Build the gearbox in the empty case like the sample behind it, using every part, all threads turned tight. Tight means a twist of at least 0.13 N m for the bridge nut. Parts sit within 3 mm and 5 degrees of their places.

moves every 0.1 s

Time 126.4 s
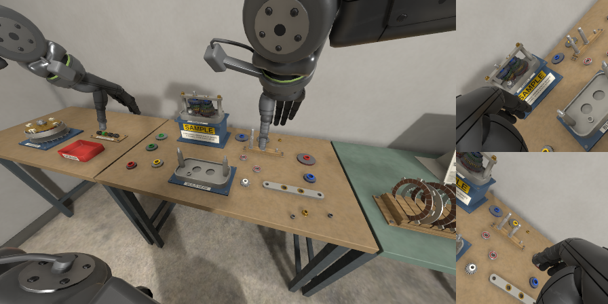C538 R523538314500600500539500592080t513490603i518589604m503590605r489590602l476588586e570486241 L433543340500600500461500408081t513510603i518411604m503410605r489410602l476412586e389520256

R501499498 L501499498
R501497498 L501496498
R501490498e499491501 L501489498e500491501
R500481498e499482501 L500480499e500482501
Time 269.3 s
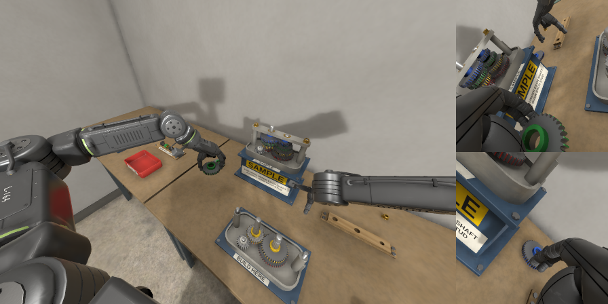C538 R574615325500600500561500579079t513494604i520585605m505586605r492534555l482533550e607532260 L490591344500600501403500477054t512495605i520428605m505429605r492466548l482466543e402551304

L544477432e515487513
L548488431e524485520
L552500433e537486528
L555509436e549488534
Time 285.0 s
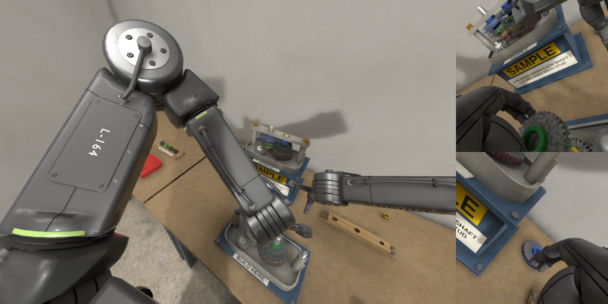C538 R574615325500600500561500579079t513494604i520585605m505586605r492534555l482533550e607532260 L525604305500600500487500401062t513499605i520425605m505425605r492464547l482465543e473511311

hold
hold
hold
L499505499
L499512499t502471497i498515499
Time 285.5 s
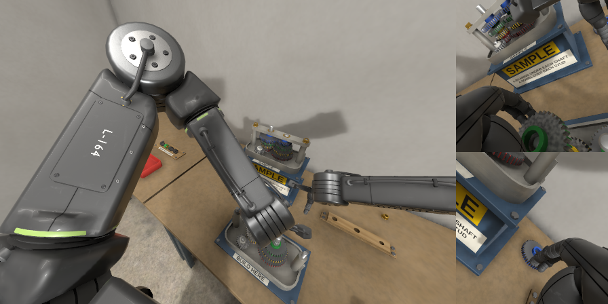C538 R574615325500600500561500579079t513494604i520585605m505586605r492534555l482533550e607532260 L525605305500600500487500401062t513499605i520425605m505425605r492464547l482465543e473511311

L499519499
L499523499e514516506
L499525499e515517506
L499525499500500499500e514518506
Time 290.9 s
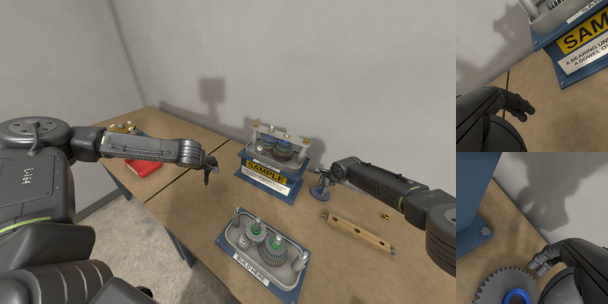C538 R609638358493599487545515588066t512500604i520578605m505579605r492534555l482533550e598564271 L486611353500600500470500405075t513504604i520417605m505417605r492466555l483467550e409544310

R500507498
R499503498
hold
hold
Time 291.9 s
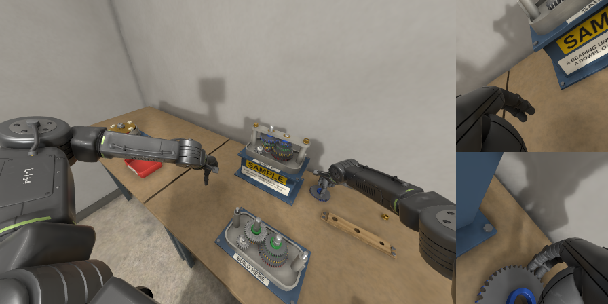C538 R609639358493599487545514588057t512504604i520575605m506573605r492534555l482533550e598566272 L486611354500600500470500405075t513504604i520417605m505417605r492466555l483467550e409544310

Rt500505500i500494500m500495500
Rt500505500i500494500m500495500
Rt500505500i500499500m500500501
Rt501506500i500497500m500498500
Rt501516499i499492500m499493499r500500498l501500498
Rt502526497i499487499m499488498
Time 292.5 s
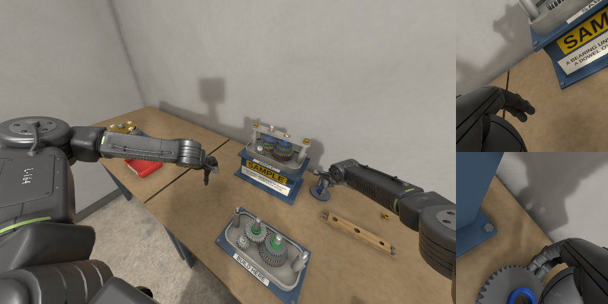C538 R609639358493599487545515588052t512507604i520571605m505571605r492534555l482533550e598566272 L486611354500600500470500405075t513504604i520417605m505417605r492466555l483467550e409544310

Rt502529495i499485498m499486497r500500497
R500499498i499484498m500485497l501500498
R500496498t503529494r500500498
R500488497r500500498l500500498
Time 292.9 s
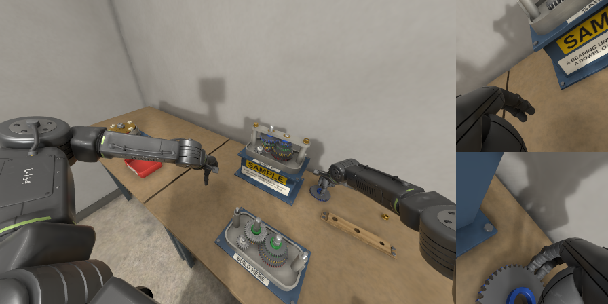C538 R609639358493599487545515588049t512508605i521570605m505570605r492534552l483533547e598565272 L486611353500600500470500405075t513504604i520417605m505417605r492466555l483467550e409544310

R497477495r500500498l500500498
R488462486e517465490 Le501500501
R477451476r500500498l500500498e522450483
R469440466e524445477
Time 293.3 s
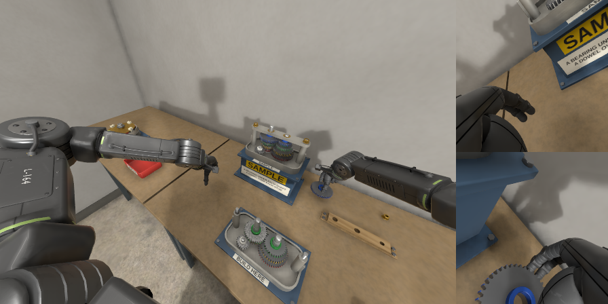C538 R603626352493599487545514588049t513508605i521571605m505570605r492534550l482533545e603554268 L486611353500600500470500405075t513504604i520417605m505417605r492466555l483467550e408544309

R464435461e521448473
R460433460t501528494i498484498r500501498l500501499e514450474
R457434460
R451438462 L500499499
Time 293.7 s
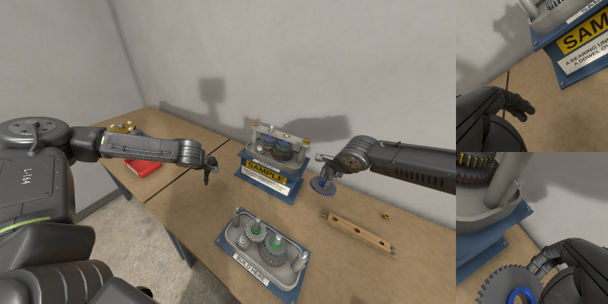C538 R589603339493599488545514588049t512508605i520570605m505570605r492535548l482534543e610535258 L486611353500600500470500405075t513504604i520417605m505417605r492466555l483467550e408544310

R445445463
R436457466e485468498
R428470472e476472510
R423485487499501500500e463480526
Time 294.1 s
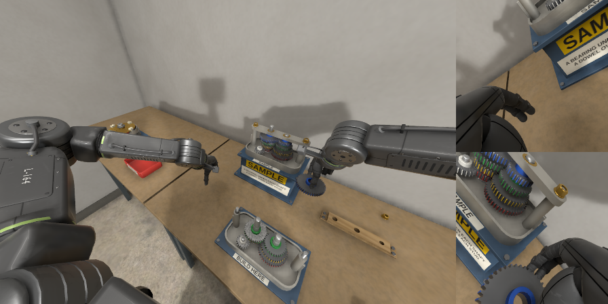C538 R566590329493599488545514588049t512508604i520570605m505570605r492535548l482534543e607523255 L486611354500600500470500405075t513504604i520417605m505417605r492466555l483467550e409544310

R423497503e454491538
R433506521e451503543
R448509532499500501500e454512540
R467508532e464514530
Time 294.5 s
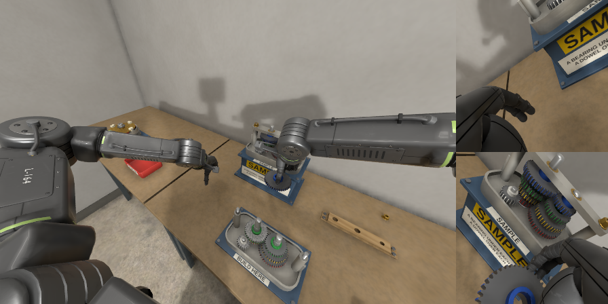C538 R544592336494599486546515588049t512508604i520570605m505570605r492535548l482534543e591522268 L486611354500600500470500405075t513504604i520417605m505417605r492466555l483467550e409544310

R481506526
R492503516
R496500508
R499499503
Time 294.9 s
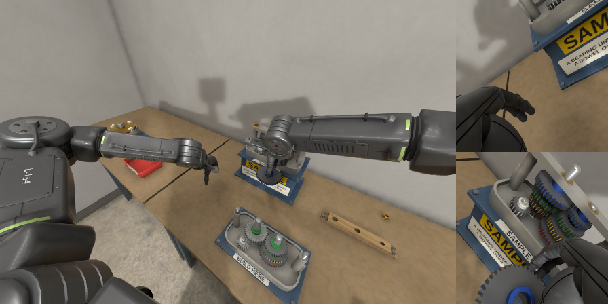C538 R540594342493599486546515588049t512508604i520570605m505570605r492535548l482534543e584525274 L486611353500600500470500405075t513504604i520417605m505417605r492466555l483467550e409544310

hold
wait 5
R501497498
hold
hold
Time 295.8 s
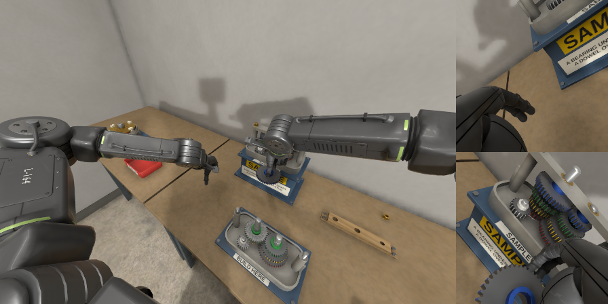C538 R540594343493599487546515588049t512508604i520570605m505570605r492535548l482534543e583526274 L486611353500600500470500405075t513504604i520417605m505417605r492466555l483467550e409544310

hold
B496500500
B485499500
B470498501
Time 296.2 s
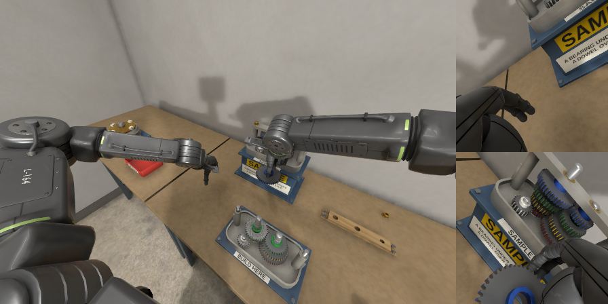C539 R540594342493599486546516588049t512508604i520570605m505570605r492535548l482534543e583525273 L486611352500600499470499405075t513504604i520417605m505417605r492466555l483467550e409544308

B456497502
B447496502
B444496501
B448497501
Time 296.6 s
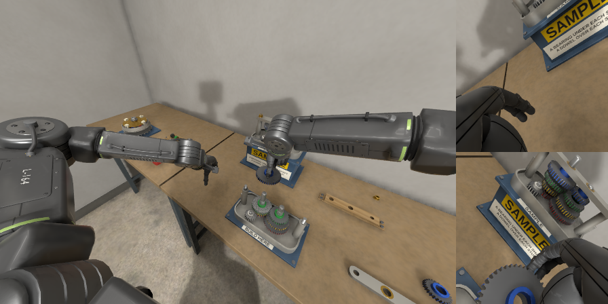C538 R540593343493599487546514588049t512508604i520570605m505570605r492535548l482534543e585525278 L486610353500600500470501405075t513504604i520417605m505417605r492466555l483467550e410544313

B456498501
B469498501
B485499501
hold
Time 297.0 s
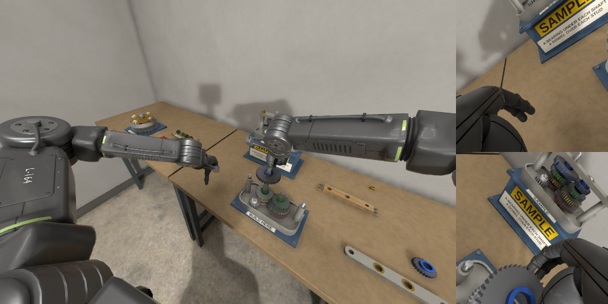C538 R540593344493599487546515588049t512508604i520570605m505570605r492535548l482534543e584526276 L486611355500600500470500405075t513504604i520417605m505417605r492466555l483467550e410544312

hold
hold
hold
hold
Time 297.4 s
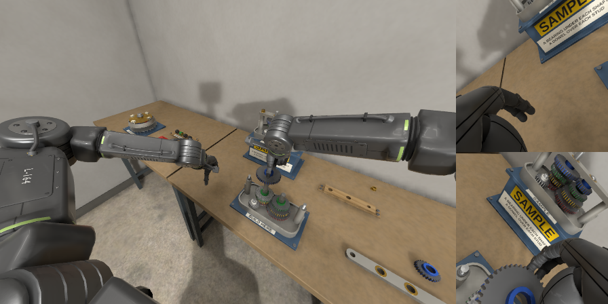C538 R540594342493599487546515588049t512508604i520570605m505570605r492535548l482534543e583526273 L486611353500600500470500405075t513504604i520417605m505417605r492466555l483467550e409544309

hold
hold
hold
hold
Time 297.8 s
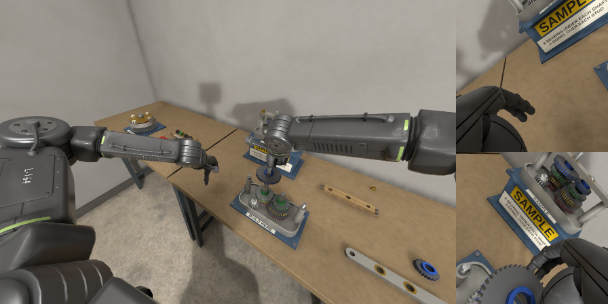C538 R540594343493599487546515588049t512508604i520570605m505570605r492535548l482534543e583526274 L486611353500600500470500405075t513504604i520417605m505417605r492466555l483467550e409544310

hold
hold
R500502497
R501508498
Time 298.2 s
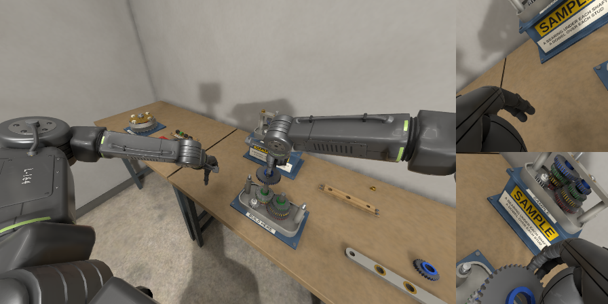C538 R540594343493599487546515588049t512508604i520570605m505570605r492535548l482534543e584526274 L486611353500600500470500405075t513504604i520417605m505417605r492466555l483467550e409544310

R501510498
R501507498
hold
hold
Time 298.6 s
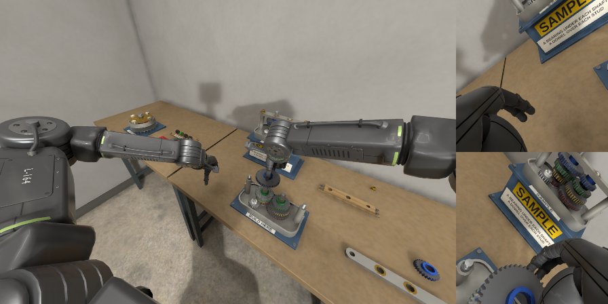C538 R540597342493599487546515588049t512508604i520570605m505570605r492535548l482534543e584527275 L486611353500600500470500405075t513504604i520417605m505417605r492466555l483467550e409544309

hold
hold
hold
R501502499
R501506500
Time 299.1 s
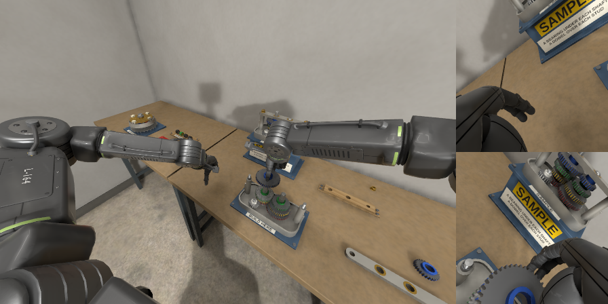C538 R540598342493599487546515588049t512508604i520570605m505570605r492535548l482534543e584528275 L486611353500600500470500405075t513504604i520417605m505417605r492466555l483467550e409544310

R501508500
R501507499
R501505499
R501505498
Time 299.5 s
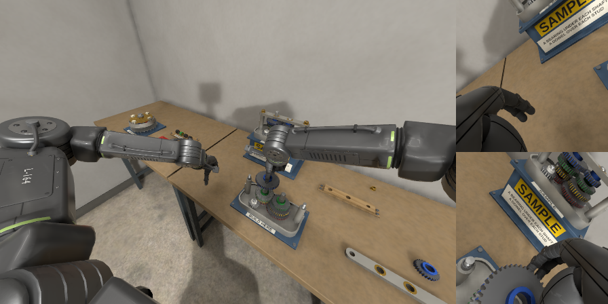C538 R540601343493599487546515588049t512508604i520570605m505570605r492535548l482534543e584530276 L486611353500600500470500405075t513504604i520417605m505417605r492466555l483467550e409544310

R501504498
R500503498
hold
hold
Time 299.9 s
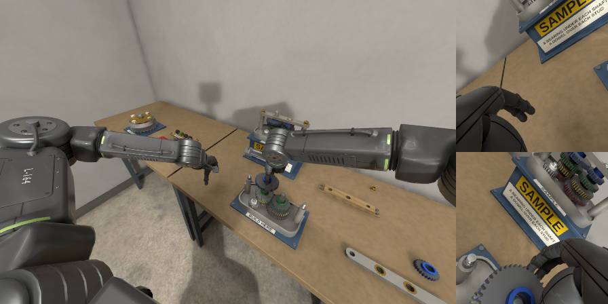C538 R540603343493599487546515588049t512508604i520570605m505570605r492535548l482534543e583531276 L486611353500600500470500405075t513504604i520417605m505417605r492466555l483467550e409544310

hold
R501503498
R501510498
R501518498
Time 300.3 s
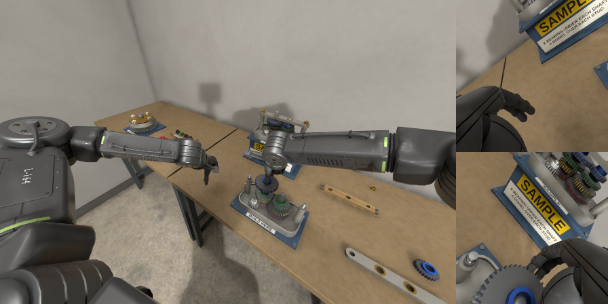C538 R540605343493599487546515588049t512508604i520570605m505570605r492535548l482534543e584532276 L486611353500600500470500405075t513504604i520417605m505417605r492466555l483467550e409544310

R501522498
R501522498e502520505
R500519498t503528494i498484498r499501499l500501499e502521505
R500513498e501514503
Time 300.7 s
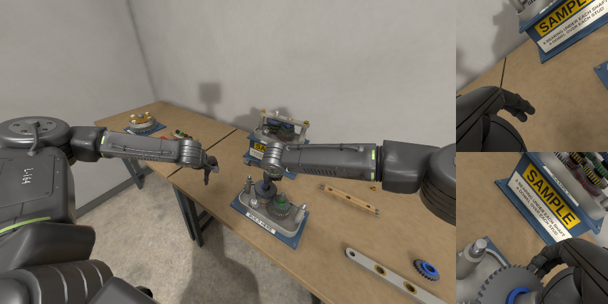C538 R540614343493599487546515588049t512508604i520570605m505570605r491535547l482535543e584538278 L486611353500600500470500405075t513504604i520417605m505417605r492466555l483467550e409544310

R500507498
R500502498
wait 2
Rt502521497i499488499m501489498
Rt501507500i499496500m500496500
Rt500499500i500501500m500501500
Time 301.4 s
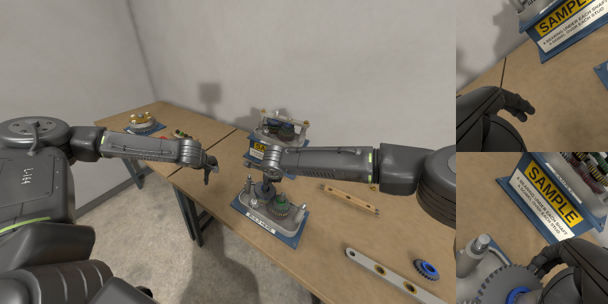C538 R540615343493599487546515588050t512508605i520571605m505570605r491536547l482535542e584539278 L486611353500600500470500405075t513504604i520417605m505417605r492466555l483467550e409544310

R500497498t500499500i500501500
R500491498t500499500i500502500m500502500
R502485497t500498500i500502500m500502500
R511483490t500494500i500505500m500505500r500499501l500500501
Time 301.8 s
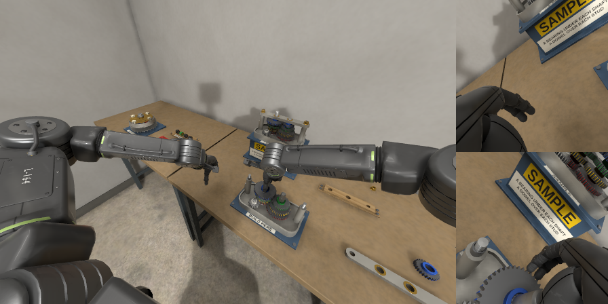C538 R540613343493599487546515588055t512505605i520573605m505573605r491536547l482535542e584538278 L486611353500600500470500405075t513504604i520417605m505417605r492466555l483467550e409544310

R523485481i500505500m500505500r501498503l501498502
R538487469t500497500i500503500m500503500r500499505l500499503
R550489459l501498503e547485464
R558489452501500500500r500500502l500499504e551486455
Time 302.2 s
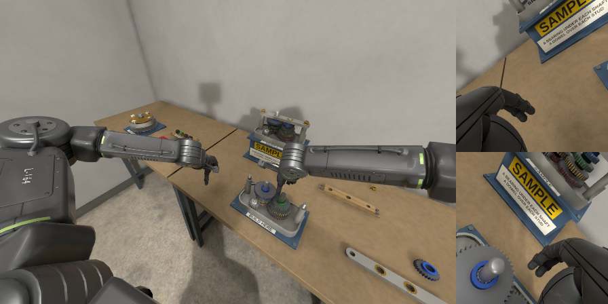C538 R552608334493599487546514588064t512501605i520578605m505577605r491534551l482533545e597533269 L486611353500600500470500405075t513504604i520417605m505417605r492466555l483467550e409544310

R560490449501500499500r500501503e551487447
R562490449501500499500l500500503e549493441
R563492450501500499500r500500502e546499435
R564496452501500499500r500500501e544510430
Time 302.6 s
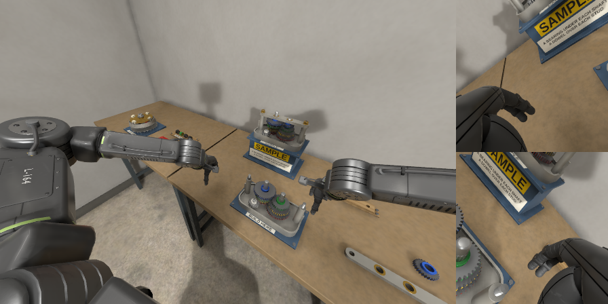C538 R574604316494599490546512588064t512501605i520578605m505577605r491535554l482533549e615530249 L486611354500600500470500405075t513504604i520417605m505417605r492466555l483467550e409544310

R566501454501500498500e540523427
R568507457501500498500r500500501e535536424
R570513461501500498500l501500501e526538425
R570519465502501499500r500499501e516541431
